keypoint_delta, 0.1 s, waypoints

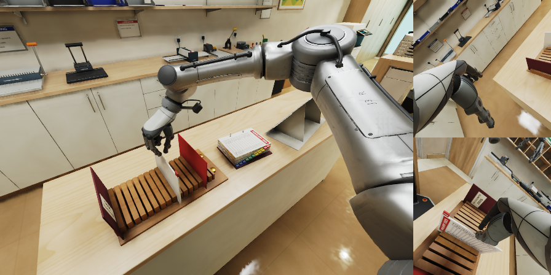R -149 396 429, 0 100 0, -81 0 -59, 0, tips 17 40 134, 17 61 135, 7 47 80, -11 43 71. L -573 209 158, 0 100 0, 25 0 -97, 104, tips 9 10 133, 25 -112 135, 6 -113 135, -11 -113 131. Base. Head -14 38. Camera 587, 0 62 79, 100 0 0

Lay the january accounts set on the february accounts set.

R500510499t500501500i501500500m500500499r500500500 L501500500499500500500499501 B500500500 E497501
